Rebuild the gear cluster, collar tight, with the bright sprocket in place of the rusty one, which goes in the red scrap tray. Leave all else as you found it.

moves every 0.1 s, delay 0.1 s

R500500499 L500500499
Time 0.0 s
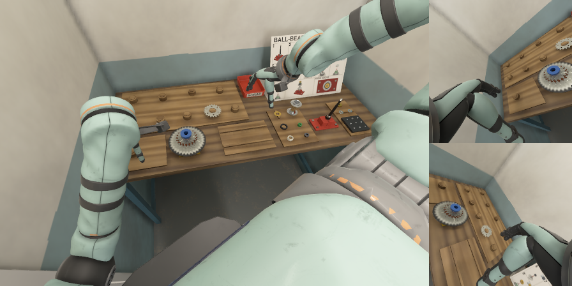C555 R537595364500600500442500581081t513490603i518589604m503590605e589500310 L450598319500600500558500419080t513510603i518411604m503411605e442606251

R500502499 L499503499
R499509499e502511500 L499510499e487506502
R499517499e502519500 L500517499e482514505
R499525499e502526501 L499524500e486521504
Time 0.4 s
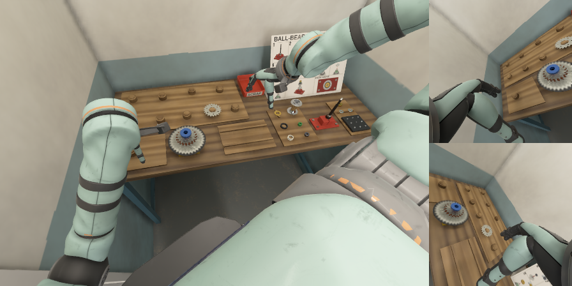C555 R537596364500600500442500581081t513490603i518589604m503590605e590500310 L450599319500600499558500419080t513510603i518411604m503411605e439604251

R499525500e504527502 L499526500e496524501
R499523500e503525502 L499524499e506526500
R500521499e500521501 L500521499e512526500
R500519498e499519500 L500521499500500499500e511525501
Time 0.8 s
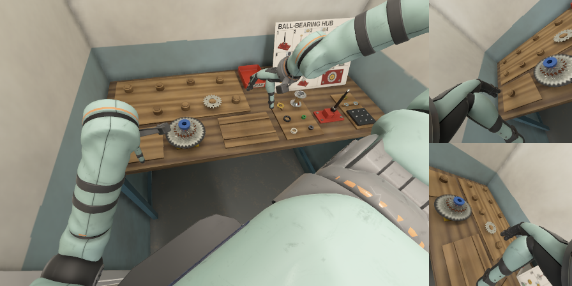C556 R539596362500600500442500581081t513490603i518589604m503590605e593501308 L451600316500600499558499419080t513510603i518411604m503411605e438604249

R500518498e498518499 L499523500499500499500e506524502
R499517499e497516498 L499524500e504524502
R499513499e493511496 L499519500499500499500e508523504
R500506498e494504495 L499510499e509514504
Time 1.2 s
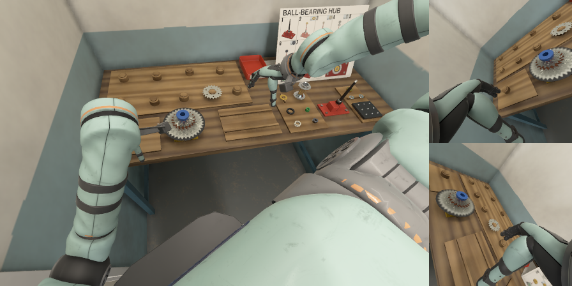C557 R541595359500600500442500581081t513490603i518589604m503590605e595500305 L454600314501600498558498419080t513510603i518411604m503411605e444606247

hold
hold
hold
R500501499
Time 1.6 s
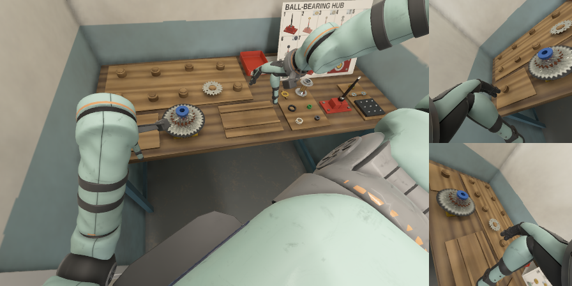C558 R542593358500600500442500581081t513490603i518589604m503590605e594498303 L454599313502600498558497419080t513510603i518411604m503411605e446607247

hold
B502495499
B507484497
B512470494
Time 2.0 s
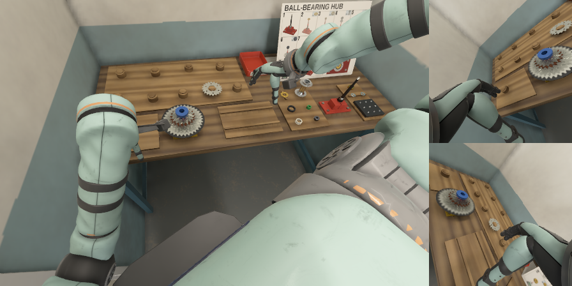C557 R542592358500600500442500581081t513490603i518589604m503590605e594498304 L454599313502600498558497419080t513510603i518411604m503411605e447607247

L503502505 B516459491
B519451489
B521447489
B521446489
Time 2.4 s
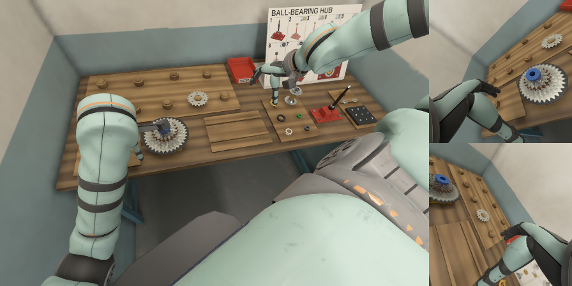C558 R542593358500600500442500581081t513490603i518589604m503590605e592498300 L454599313502600498558497419080t513510603i518411604m503411605e444607244

B519449489
B517455490
B514464493
B509477495
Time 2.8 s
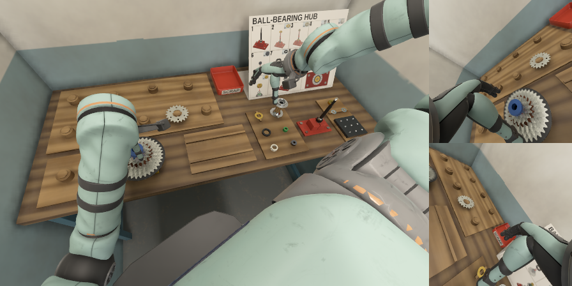C558 R542593357500600499442500581081t513490603i518589604m503590605e592498301 L454599313502600497558497419080t513510603i518411604m503411605e444607244

B504490498
hold
hold
hold
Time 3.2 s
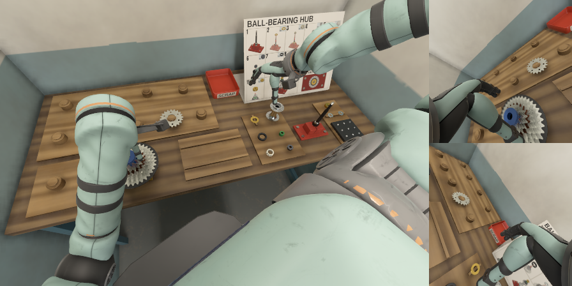C558 R542593357500600500442500581081t513490603i518589604m503590605e594498303 L454599313502600498558497419080t513510603i518411604m503411605e446607247

hold
hold
hold
hold
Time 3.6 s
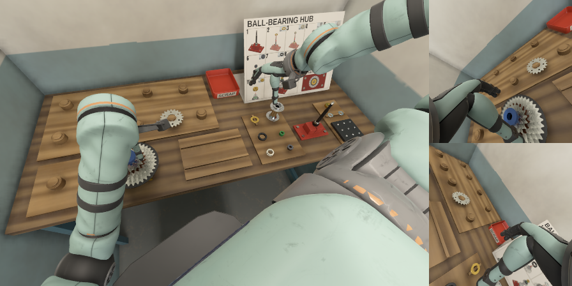C558 R542593358500600500442500581081t513490603i518589604m503590605e594498303 L454599313502600497558497419080t513510603i518411604m503411605e446607246

hold
Lt512493502i500495498m500498500
Lt538470498i502485492m500488498
Lt550444484i503478487m500474491
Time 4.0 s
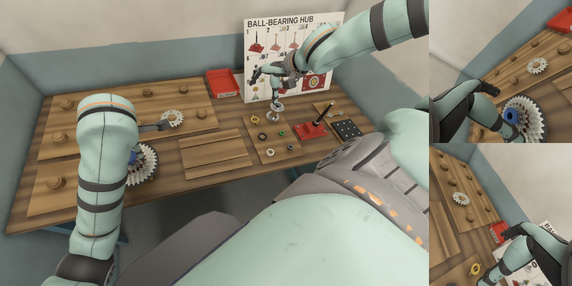C558 R542593358500600500442500581081t513490603i518589604m503590605e594498303 L454599313502600498558497419080t518508604i518409603m503409605e446607247

Lt537426467i504475481m500468484
Lt504428461i503482485m500474484
Lt487450470i502489490
Lt487476484i501495495m500493494
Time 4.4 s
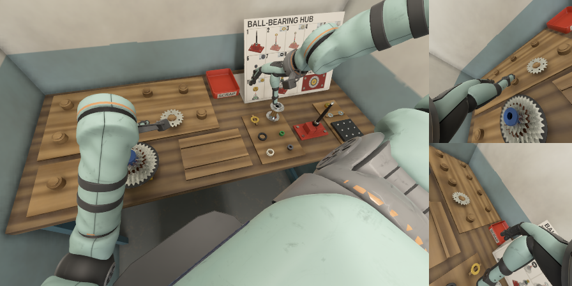C558 R542593358500600500442500581081t513490603i518589604m503590605e594498303 L454599313502600498558497419037t563430573i521385588m503376590e446607247

Lt492493497i501500499m500503503
Lt493504508i501509508m500539519
Lt488511514i502514511m501582505
Lt481516514i502517512m501587466
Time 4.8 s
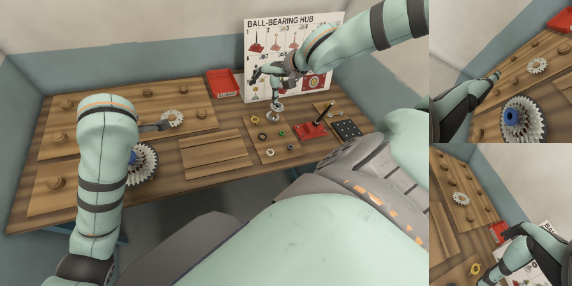C558 R542593358500600500442500581081t513490603i518589604m503590605e594498303 L454599313502600498558497419007t547420571i523390592m504410606e446607247

Lt480514509i501516510m501557449
Lt485508504i500513506
Lt493503501
Lt499502500m500499495
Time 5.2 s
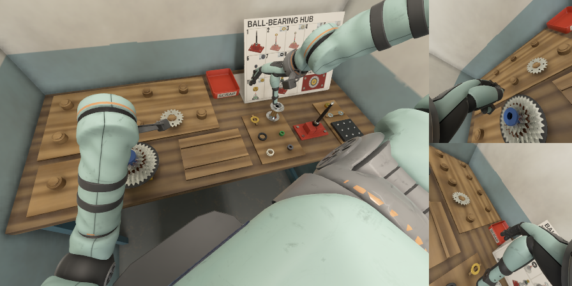C558 R542593358500600500442500581081t513490603i518589604m503590605e594498303 L454599313502600498558497419000t528432580i524406601m504467557e446607247

L499500498t500502500
L494502494504500497500e482504493
L487505488508500494500t500501500e457506484
L479507480512500490500t500501500e434504470
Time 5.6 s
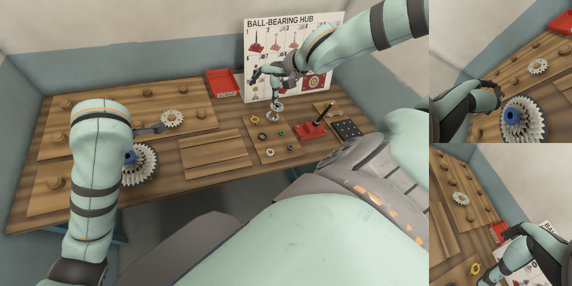C558 R542593358500600500442500581081t513490603i518589604m503590605e593498303 L451600311506600504558500419000t528434580i524408601m504466554e437608243

L473509474516500487500e428503452
L471511471518500485500
L471511471518501485500
L471510471518501485500
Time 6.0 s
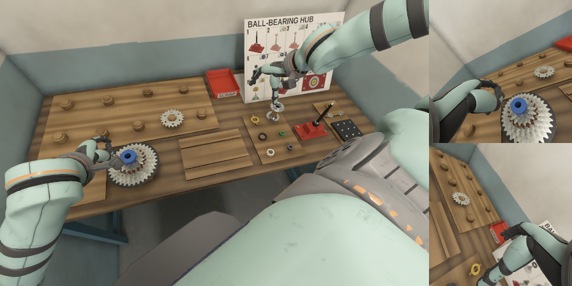C558 R542593358500600500442500581081t513490603i518589604m503590605e594498303 L440604301526592529559508420000t528435580i524408601m504466554e411610217

L472510472518500485500
L476509476516500487500
L480508480514500490500
L485507486510500493500
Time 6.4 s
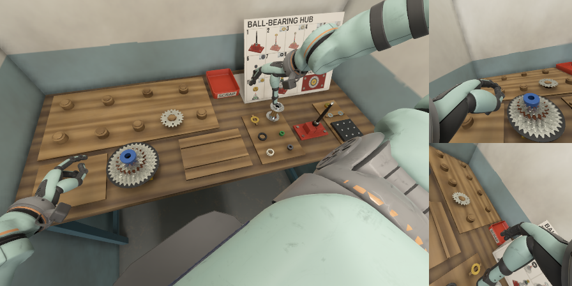C557 R542593358500600500442500581081t513490603i518589604m503590605e594498304 L431607292541578547561515422000t528435580i524408601m504466554e407609191

L490505491507500495500
L494502495504500497500
L498501498
hold
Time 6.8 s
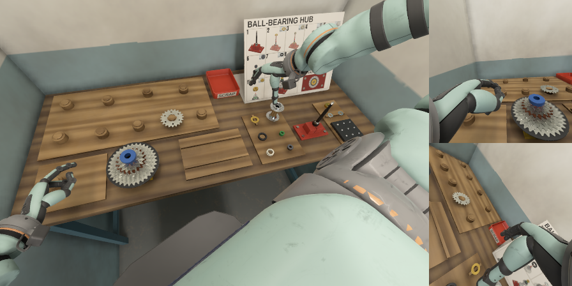C558 R542593358500600500442500581081t513490603i518589604m503590605e594498303 L427608288546571554561519423000t528435580i524408601m504466554e408607178

hold
hold
Le511509502
Le526519504
Le535522506
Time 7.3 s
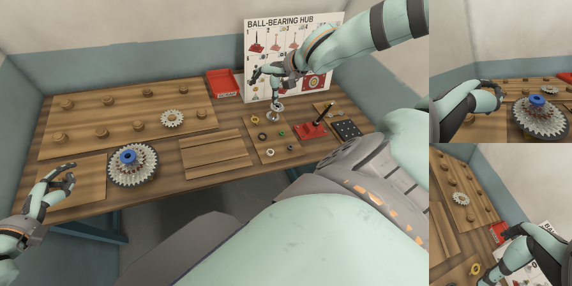C558 R542593358500600500442500581081t513490603i518589604m503590605e594498303 L427608288546571554561518423000t528435580i524408601m504466554e414611178

Le539521509
Le537518510
hold
Le508504503
